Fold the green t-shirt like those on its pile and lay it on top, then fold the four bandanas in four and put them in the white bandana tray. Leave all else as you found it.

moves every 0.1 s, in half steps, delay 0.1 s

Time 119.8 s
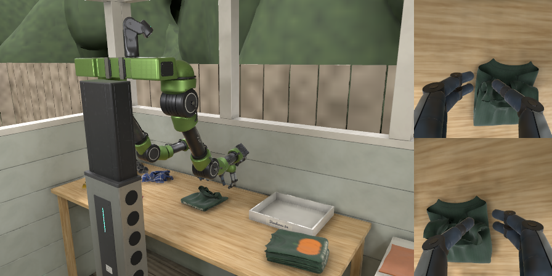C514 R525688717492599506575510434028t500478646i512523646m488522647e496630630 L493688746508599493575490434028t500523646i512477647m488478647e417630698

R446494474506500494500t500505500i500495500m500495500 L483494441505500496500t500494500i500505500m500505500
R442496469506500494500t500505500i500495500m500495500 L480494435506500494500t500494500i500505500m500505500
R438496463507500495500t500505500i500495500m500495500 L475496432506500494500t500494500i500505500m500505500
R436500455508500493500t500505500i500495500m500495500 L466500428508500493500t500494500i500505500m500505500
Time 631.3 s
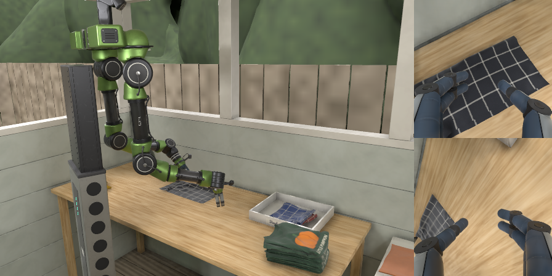C514 R511684661510589544513542410051t500465645i512533646m488533646e430611601 L471685747547585526532511406051t500535645i512466646m488467647e375611697

R436488600484474496500 L512488524486480513500
R429488607484472496500 L513488527485478515500
R426486615484470496500 L514486530485476515500
R423488620482468495500 L515486531483476516500
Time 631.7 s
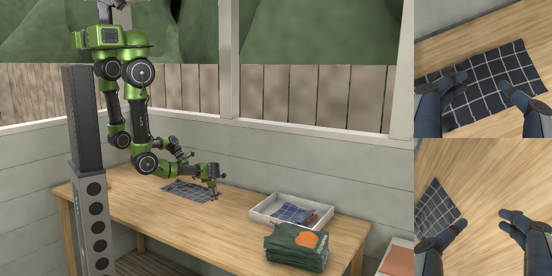C514 R501683676506593537527534410052t500465645i512534646m488534646e430611601 L472683751538589524541507409053t500536645i512466646m488466647e379611701

R421486623482466495500 L515484531483474516500
R419486627481466497500 L515484531483474516500
R417486626481466497500 L514484533483474516500
R418486624481466497500 L514484533484476517500
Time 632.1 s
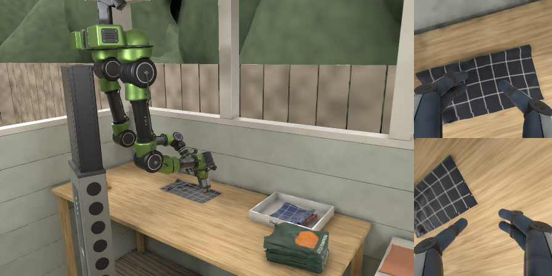C514 R489681695503596528543524413052t500465645i512534646m488534646e435611606 L475681756527594520553503415053t500536645i512466646m488466647e385610706

R419486622481468497500 L514486533484476517500
R422486617481468497500 L514486530484476517500
R425486612484470496500 L513486527485478515500
R430488603484472496500 L511488526486478513500
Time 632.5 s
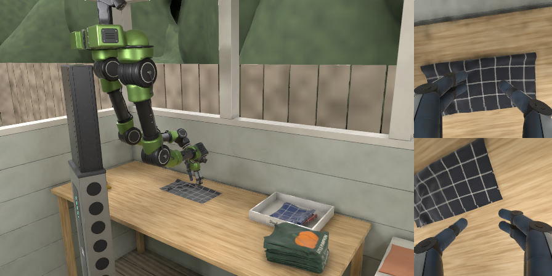C514 R476679716501599516560512421052t500465645i512534646m488534646e442608623 L477679761515598514565501424053t500536645i512466646m488466647e393608713

R435488597486474497500 L510488524487480511500
R440490588486476497500 L509490521487482511500
R444490584488478498500 L509488521488484510500
R448490577488478498500 L509490518490484510500
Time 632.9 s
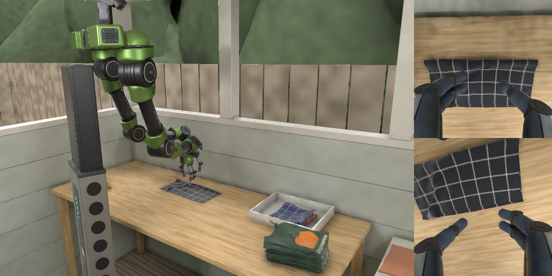C514 R466677731502600508571505429052t500465645i512534646m488534646e445602638 L479677765507599508572500431053t500536645i512466646m488466647e398605718

R452490570490480497500 L507492517491486509500
R465492549 L505494512494490508500
hold
hold
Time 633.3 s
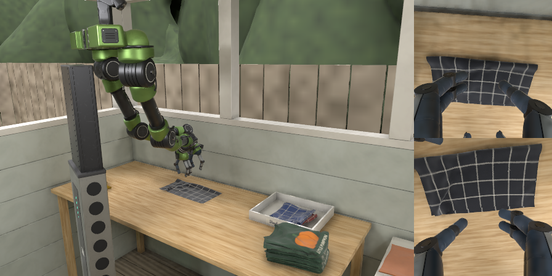C514 R459676741502600503577500436052t500465645i512534646m488534646e445596650 L480676768502600503577500436053t500536645i512466646m488466647e401603721

hold
R498500499500500500500
hold
hold
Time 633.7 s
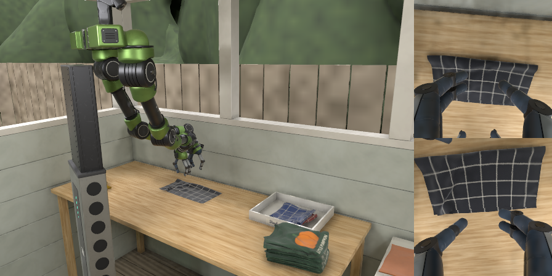C514 R459676742502600503578500437052t500465645i512534646m488534646e445596650 L480676768502600503577500437053t500536645i512466646m488466647e402603721

hold
R499508497e502506501 L499508497e500508500
R499522497e502520501 L499520497e500522500
R499540497e502538501 L499538497e500538500
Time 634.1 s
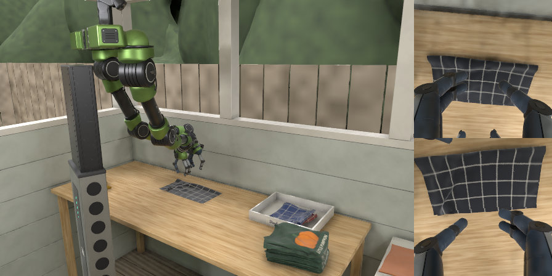C514 R458677742502600503578500437052t500465645i512534646m488534646e445596650 L480677768502600503577500437053t500536645i512466646m488466647e402604721

R501556498e503548504 L498556499e502550501
R501568498e502552505 L500568500e502556501
R499566497e503556504 L500568500e502558501
R499566497e501556503 L499566497e502558501
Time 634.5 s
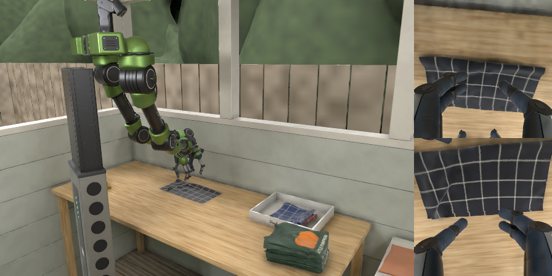C514 R459686742502600503577500437052t500465645i512534646m488534646e445604651 L480686768502600503577500437053t500536645i512466646m488466647e402612721

R498560499e501556503 L499560497e500558500
R498558499e502556501 L499556497e498558499
R498556499e502558501 L499556497e498558499
R499556497e500558500 L498556499e498558499
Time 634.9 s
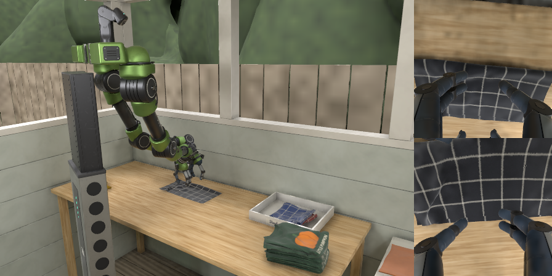C514 R459695742502600503577500437052t500465645i512534646m488534646e445613651 L480695768502600503577500437053t500536645i512466646m488466647e402621721

R499558497e500558500 L498558499e500558500
R499556497e500558500 L498556499e498558499
R499546497e499560497 L499546497e496560498
R498530499e500548496 L499530497e496546498
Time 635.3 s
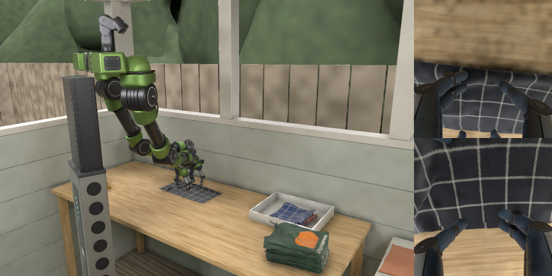C514 R459703742502600503578500437052t500465645i512534646m488534646e445620651 L480703768502600503577500437053t500536645i512466646m488466647e402628721

R498516499
hold
hold
R499502497
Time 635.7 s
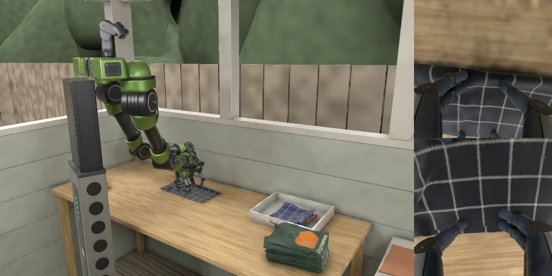C514 R458705742502600503578500437052t500465645i512534646m488534646e445626650 L480705768502600503577500437053t500536645i512466646m488466647e402633721

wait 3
R498504499 L498504499
R498508499 L498506499
R498510499 L500510500
R498512499 L500510500
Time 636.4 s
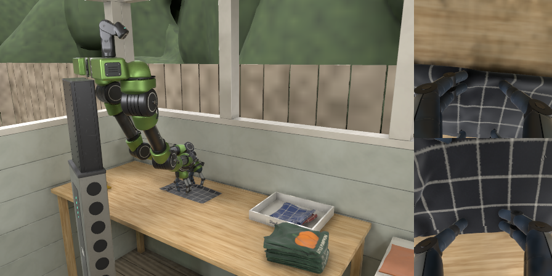C514 R459706742502600503578500437052t500465645i512534646m488534646e445626650 L480706768502600503577500437053t500536645i512466646m488466647e402633721

R499512497 L501512498
R499514497 L499512497
R501512498 L499512497
R501514498 L498512499
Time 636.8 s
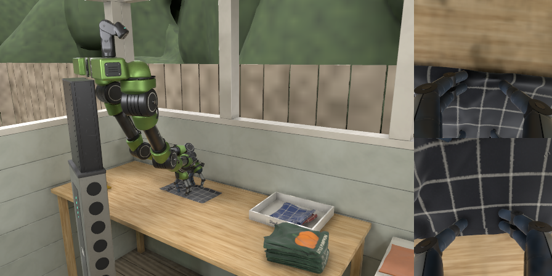C514 R458708742502600503577500437052t500465645i512534646m488534646e445625651 L480707768502600503577500437053t500536645i512466646m488466647e402633722

L498512499
Rm500500501
hold
hold
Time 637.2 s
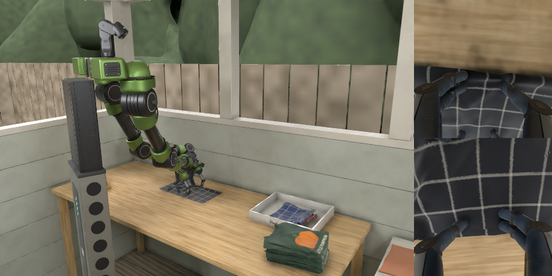C514 R459708742503600503577500437052t500465645i512534646m488534646e446624652 L480708768502600503577501437053t500536645i512466646m488465646e402633722

Rt500505500i500495500m500496501 Lt500495500i500505500m500505500
L498510499
R499510497
R499510497t500505500i500495500m500496501 Lt500495500i500505500m500504500
Rt500505500m500496501 L498508499i500505500m500504500
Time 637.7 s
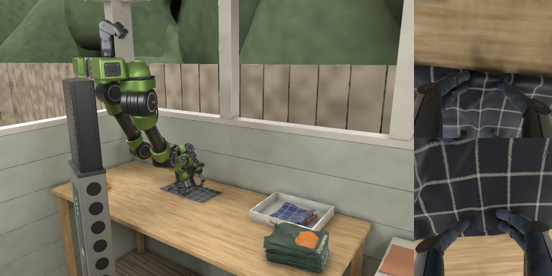C514 R459708742503600503577499437046t500468645i512530646m488533646e446624652 L480708768502600503577500437046t500532645i512471646m488468646e402633722

Rt500505500i500495500 Lt500495500m500504500
Rt500505500i500496500m500496500 Li500505500m500504500
Rt500505500i500496500m500496500 Lt500496500i500505500m500504500
Rt500505500i500496500 Lt500496500
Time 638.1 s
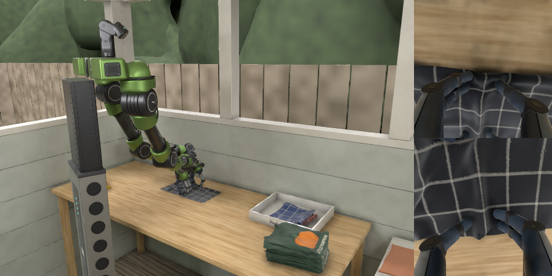C514 R459708742503600502577499437037t500474645i512525646m488531646e446625652 L480708768502600503577500437039t500529645i512476646m488471646e402633722

Rt500505500i500496500m500501501 Lt500496500i500505500m500504500
Rt500505500i500496500 L496510498t500496500i500505500
Rt500505500i500496500 Lt500496500i500505500m500504500
Rt500505500i500496500 L496508498t500496500i500505500
